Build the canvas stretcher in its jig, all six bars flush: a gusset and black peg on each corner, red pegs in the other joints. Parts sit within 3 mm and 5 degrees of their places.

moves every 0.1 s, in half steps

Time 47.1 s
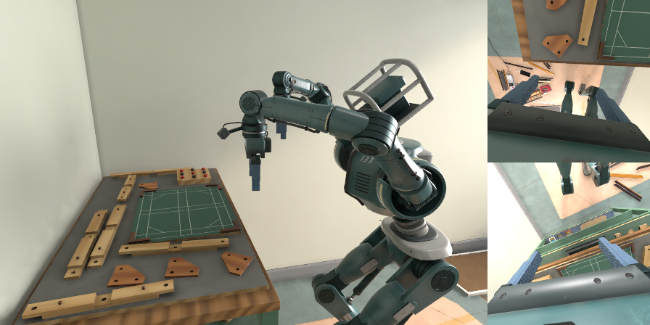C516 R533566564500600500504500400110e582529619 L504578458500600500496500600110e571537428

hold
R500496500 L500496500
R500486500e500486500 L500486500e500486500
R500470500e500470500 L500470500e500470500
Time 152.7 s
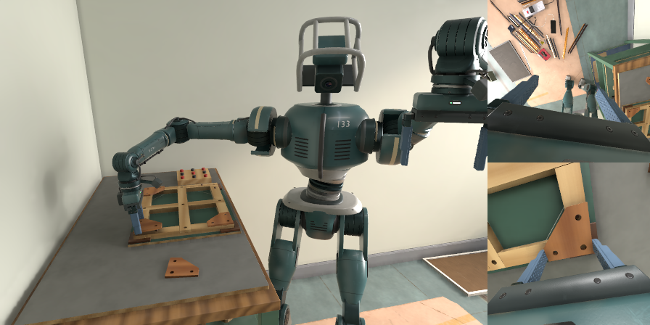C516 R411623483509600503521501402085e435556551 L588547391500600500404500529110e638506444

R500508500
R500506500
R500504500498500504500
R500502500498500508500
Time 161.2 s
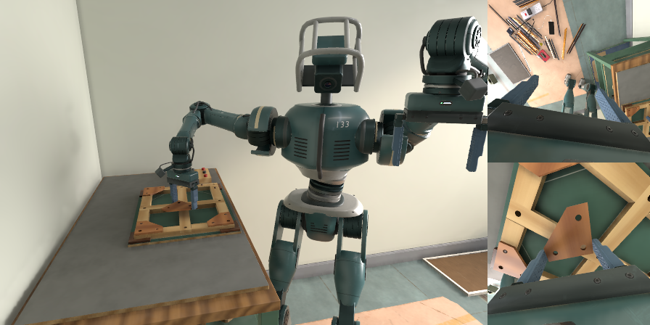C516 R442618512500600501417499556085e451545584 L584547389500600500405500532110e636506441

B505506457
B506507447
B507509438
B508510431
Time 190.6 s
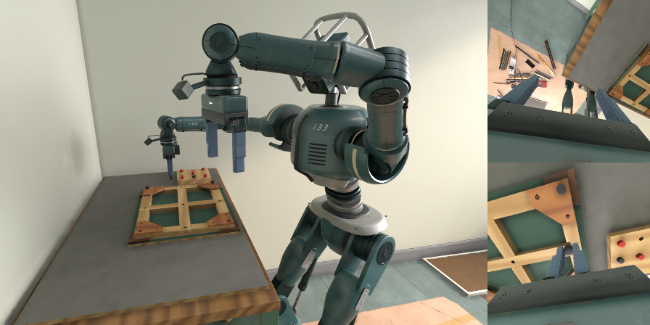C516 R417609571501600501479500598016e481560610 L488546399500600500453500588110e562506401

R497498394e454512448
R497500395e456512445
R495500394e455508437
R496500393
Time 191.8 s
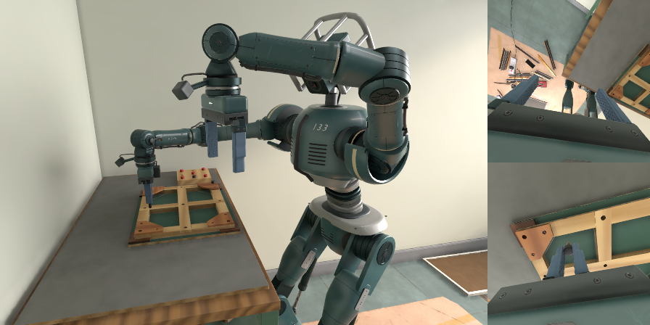C516 R415611501501600501479499598016e459564561 L488547399500600500453500588110e562506401

R496508393
R497508404
R496506422
R497504447
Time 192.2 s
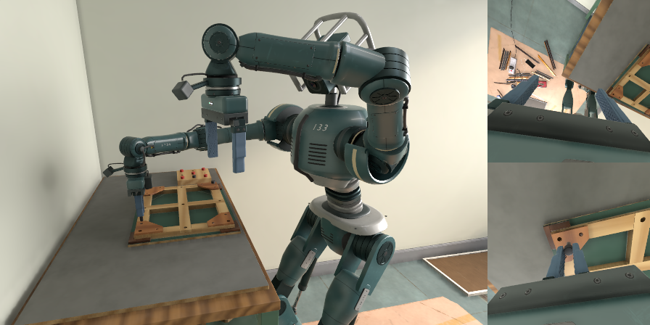C516 R414613481501600501478499598016e460562539 L488547399500600500453500588110e562506401

R498502472
R498500490
hold
R500500500
hold
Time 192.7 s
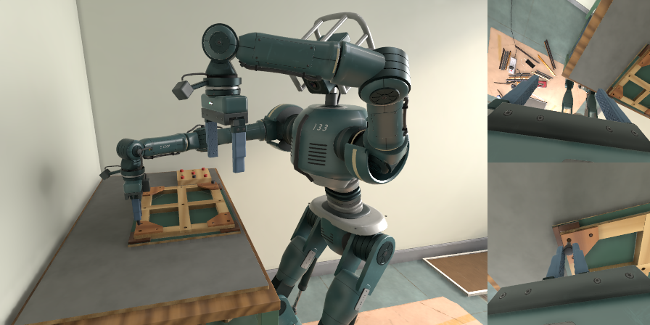C516 R414613477501600501478499598016e461562534 L488547399500600500453500588110e562506401

hold
hold
R500512500
R502524501
R502526501
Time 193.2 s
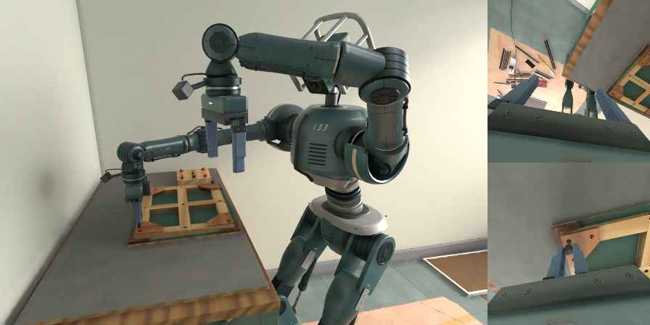C516 R414616477501600501478499598016e461563534 L488547399500600500453500588110e562506401

R500520500
R500516500
R500514500
hold
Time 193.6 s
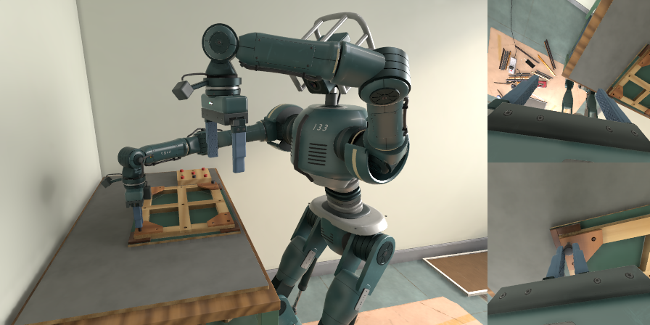C516 R414620477501600501478499598016e462565534 L488547399500600500453500588110e562506401

R500502500
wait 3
R500502500
R500510500
R500518500
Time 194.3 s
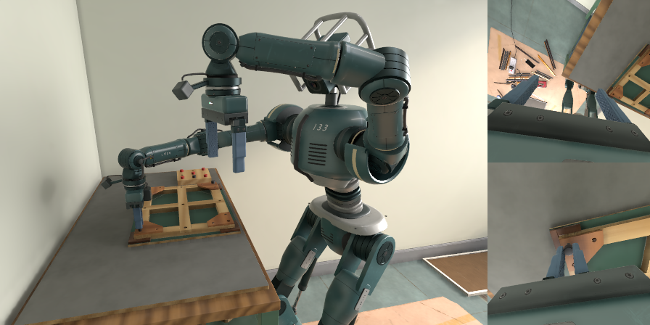C516 R414620477501600501478500598016e462565534 L488547399500600500453500588110e562506401

R500520500
R500518500
R500512500
hold
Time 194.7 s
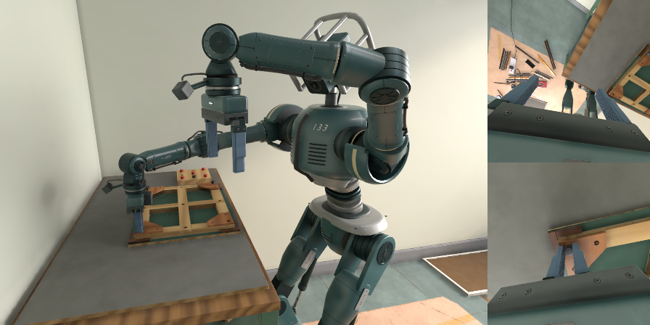C516 R414624477501600501478499598016e462567534 L488547399500600500453500588110e562506401

hold
R500502500500500500516
hold
hold
hold
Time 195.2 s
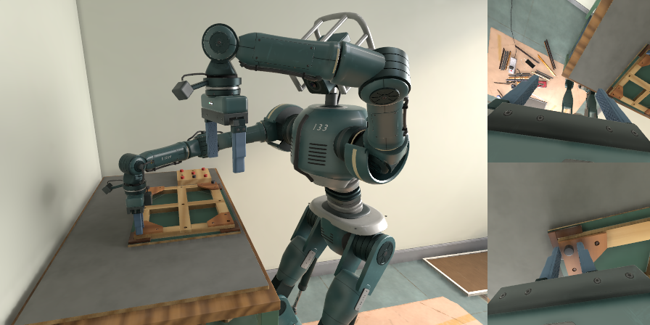C516 R414624477501600501478500598032e462567534 L488547399500600500453500588110e562506401

R500490500
R498478499
R501472512
R505478534
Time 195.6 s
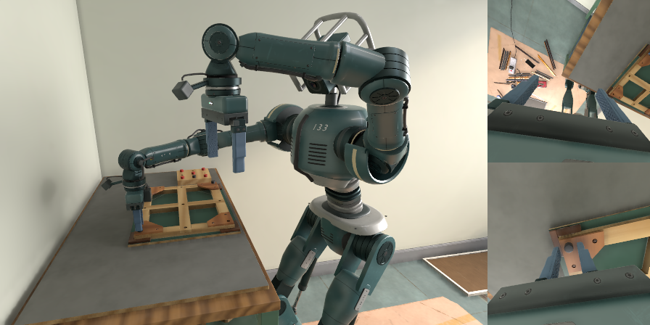C516 R414621478500600501478499598032e461565535 L488547399500600500453500588110e562506401

R511484564
R515486590
R517486605
R517488609
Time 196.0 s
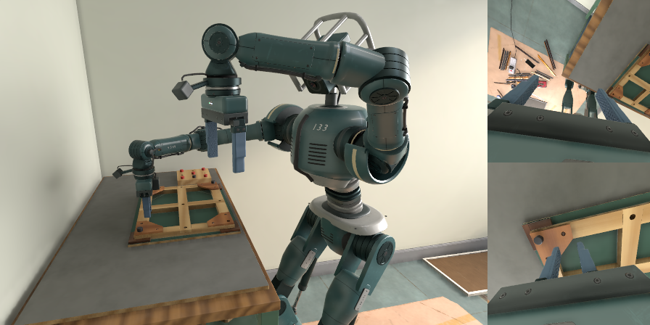C516 R417617495500600500479500598032e459566557 L488547399500600500453500588110e562506401

R518492612
R518492612
R519494610
R519494610
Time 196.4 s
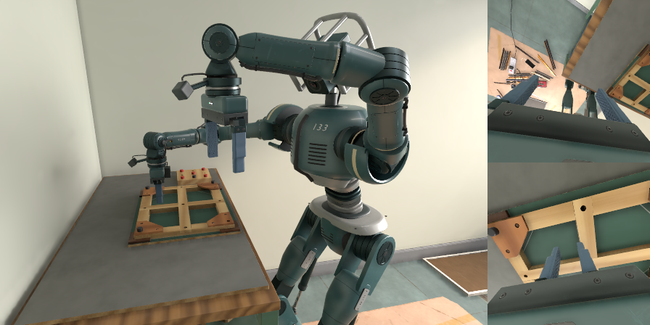C516 R421615520500600500479500598032e463566581 L488547399500600500453500588110e562506401

R518496612
R518498612
R517498609
R519500610
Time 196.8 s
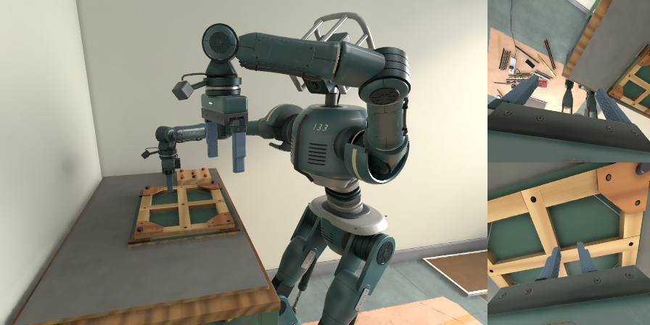C516 R425614544500600500478500598032e473564601 L488547399500600500453500588110e562506401

R518500612
R518502612
R517504609
R517506609
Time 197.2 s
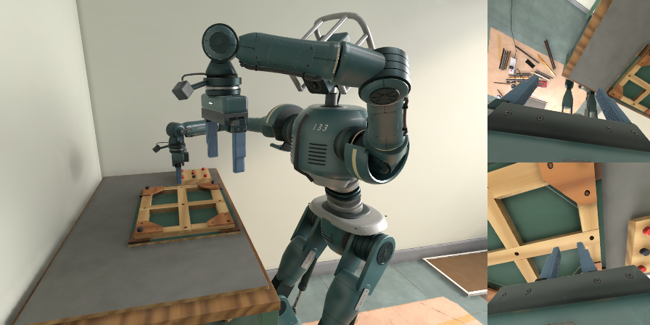C516 R428615565500600500478500598032e487559616 L488547399500600500453500588110e562506401

R518506612
R518506612
R519508610
R517510609
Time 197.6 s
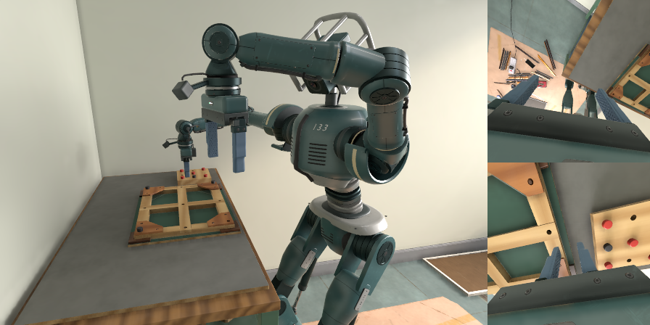C516 R433616592500600500478500598032e500553625 L488547399500600500453500588110e562506401

R514508601e546482521
R513506585e533492514
R510504556
R504504531
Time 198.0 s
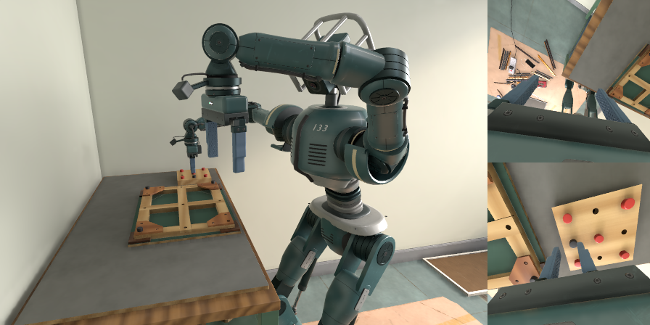C516 R436617610501600500479500598032e508550628 L488547399500600500453500588110e562506401

R502502514
hold
hold
hold
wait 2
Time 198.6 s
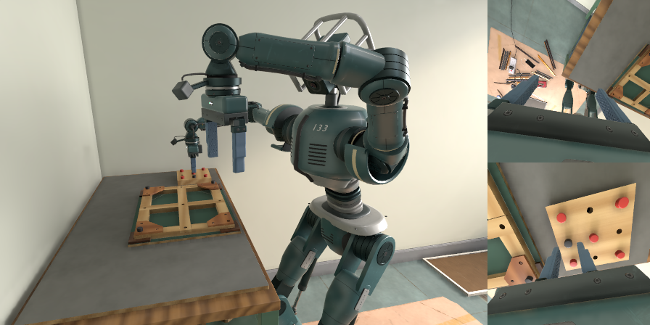C516 R436617613501600501478500598032e508550628 L488547399500600500453500588110e562506401

R501512498
R501524498
R501526498
R500524500
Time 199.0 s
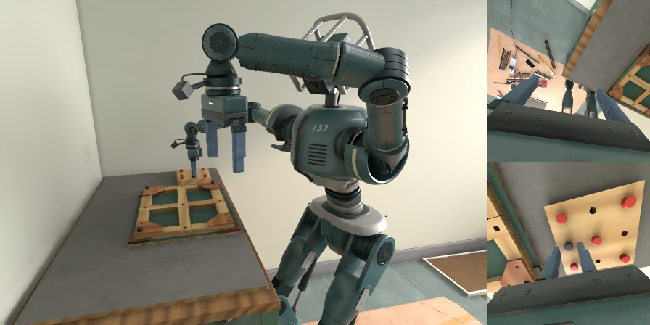C516 R436622612501600501478500598032e508550628 L488547399500600500453500588110e562506401

R500522500
R500520500
hold
hold
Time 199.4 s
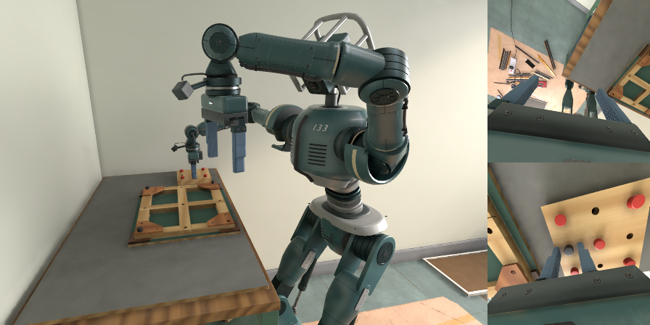C516 R436625612501600501478499598032e507550628 L488547399500600500453500588110e562506401

R500500500
hold
R500500500500500500468
hold
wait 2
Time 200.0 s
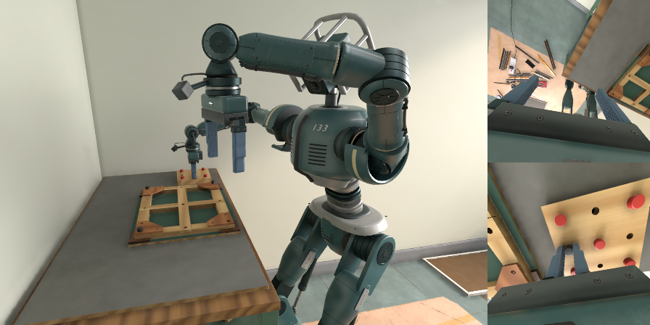C516 R436625612501600501478499598017e507550628 L488547399500600500453500588110e562506401

hold
hold
R500498500
R500490500
R500478500
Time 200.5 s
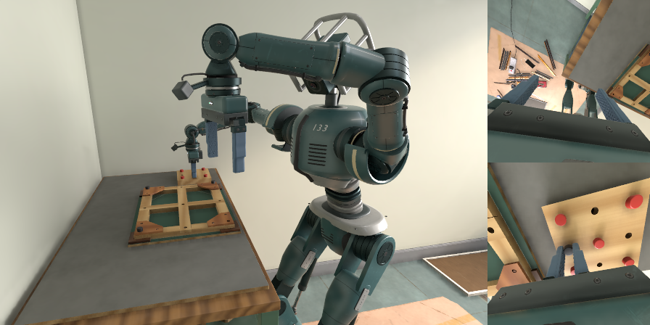C516 R436624612501600501478499598016e507550628 L488547399500600500453500588110e562506401

R500468500
R501464498
R504462491
R507462481
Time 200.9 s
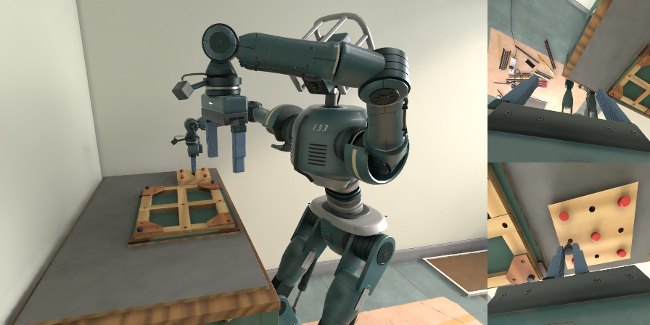C516 R437617611500600501478500598016e508549628 L488547399500600500453500588110e562506401

R515468461
R524476438
R532482418
R539486403
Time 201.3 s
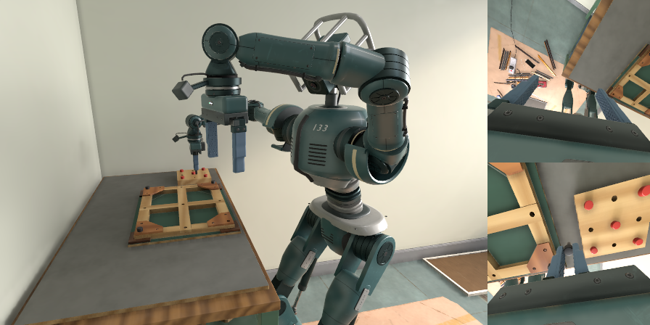C516 R441611599500600501478499598016e510548629 L488547399500600500453500588110e562506401

R543490396
R541492395
R541496395
R541496395
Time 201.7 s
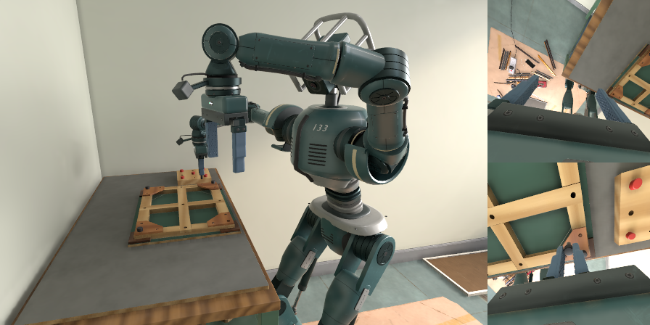C516 R451609573500600501478499598016e505550627 L488547399500600500453500588110e562506401

R540496397
R540496397
R541498395
R539500394e423530448
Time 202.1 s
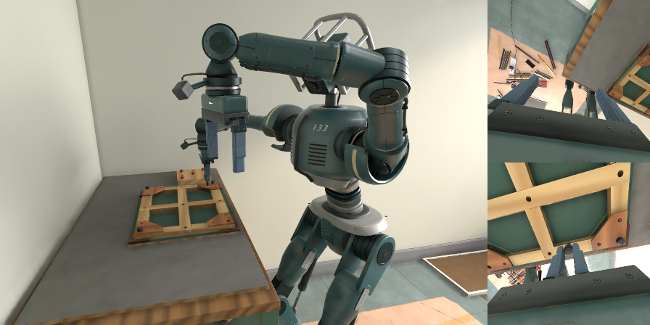C516 R460608550500600501478500598016e492557620 L488547399500600500453500588110e562506401

R540502397
R540502397500500500500
R540506397
R539508394
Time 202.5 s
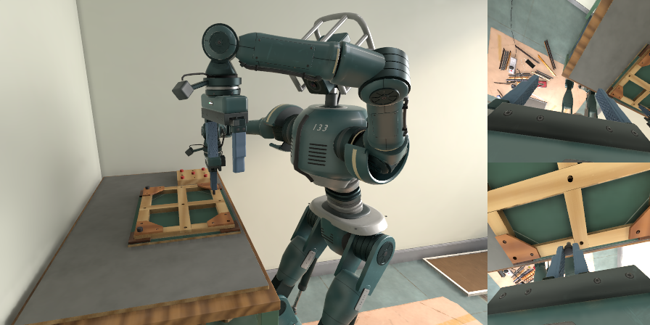C516 R469609527500600501478499598016e475563604 L488547399500600500453500588110e562506401

R541508395
R540508397
R540510397
R539510399
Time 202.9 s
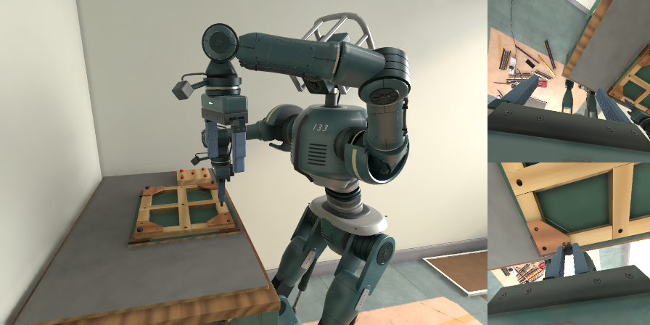C516 R477611508501600501478499598016e463570580 L488547399500600500453500588110e562506401

R536508415e478500402
R526506435e485482428
R515504461e492482458
R507502481
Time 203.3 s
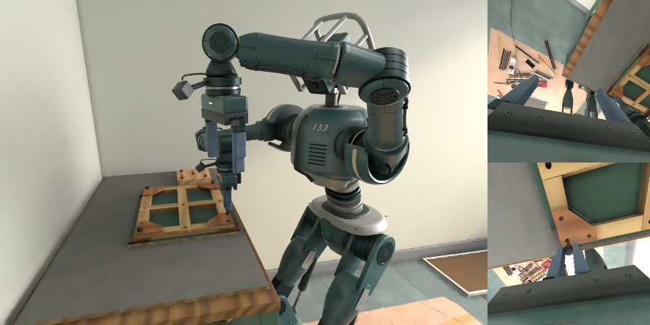C516 R483613493500600501478499598016e459568563 L488547399500600500453500588110e562506401

hold
hold
hold
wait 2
R500514500
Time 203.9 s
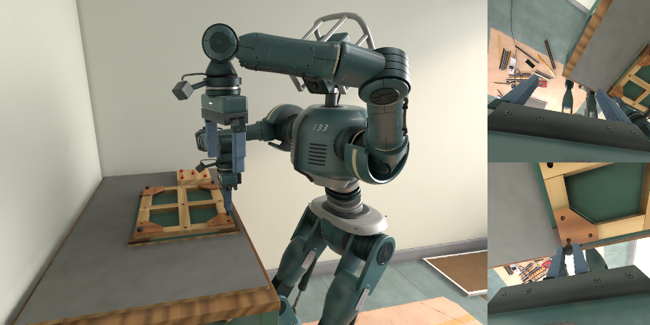C516 R483613492500600501478499598016e459568562 L488547399500600500453500588110e562506401

R503526499
R502524501
R500516500
R500516500
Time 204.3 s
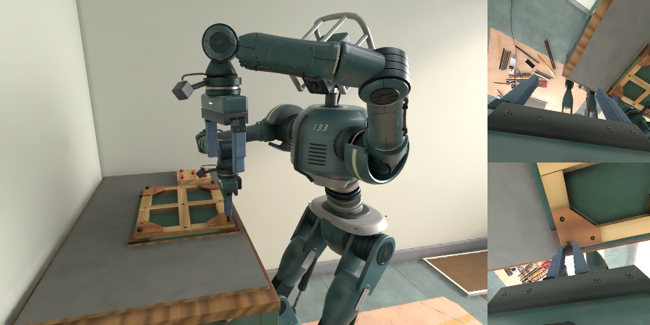C516 R483618492500600501478499598016e460570563 L488547399500600500453500588110e562506401

R500514500
R500508500
hold
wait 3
R498502499
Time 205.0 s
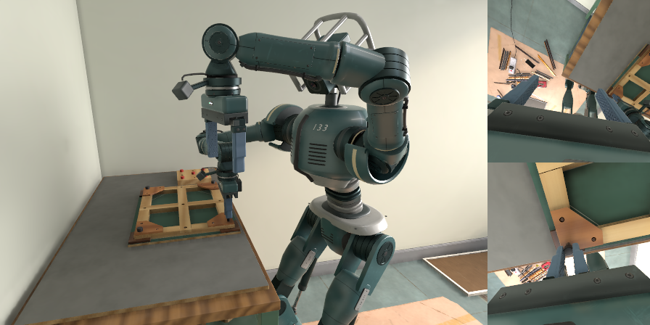C516 R483619492500600501478499598016e460571563 L488547399500600500453500588110e562506401

R498510499
R500518500
R502520501
R500518500
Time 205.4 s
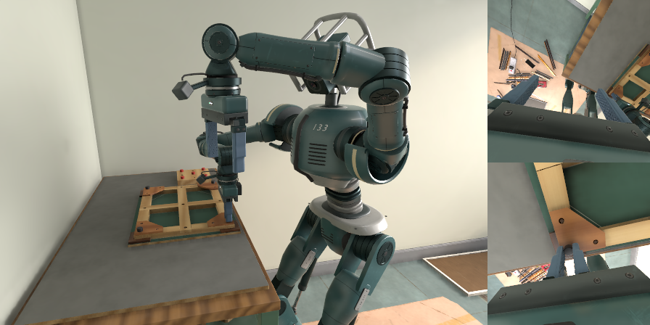C516 R483622492500600501478499598016e460573563 L488547399500600500453500588110e562506401

R500512500
hold
hold
R500504500500500500516
hold
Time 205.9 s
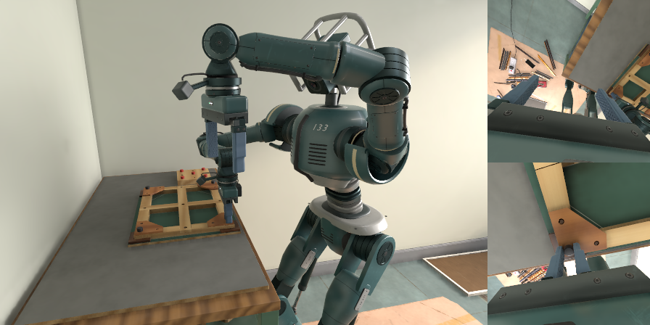C516 R483624492500600501478499598023e461573563 L488547399500600500453500588110e562506401

hold
hold
R499494502
R499480502
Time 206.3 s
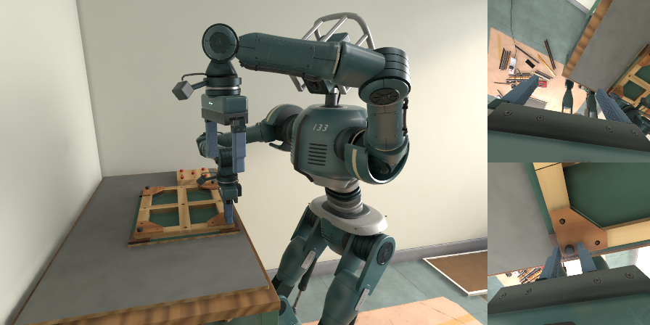C516 R483624492500600501478499598032e461573563 L488547399500600500453500588110e562506401

R496472512
R489476530
R478482556
R470486579
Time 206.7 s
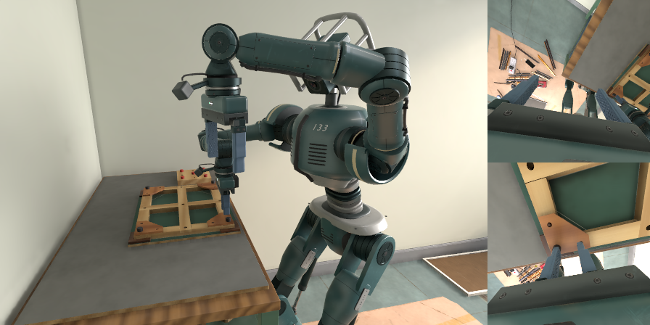C516 R479618501500600500478500598032e461570571 L488547399500600500453500588110e562506401

R464488594
R464490598
R464492598
R463492600
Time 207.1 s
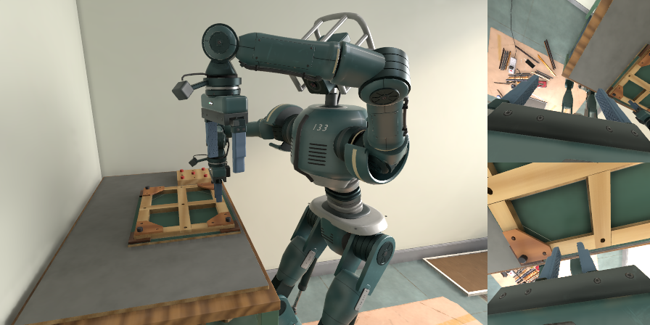C516 R472616523501600500478500598032e469566595 L488547399500600500453500588110e562506401

R461494599
R461494599
R463496600
R461496599
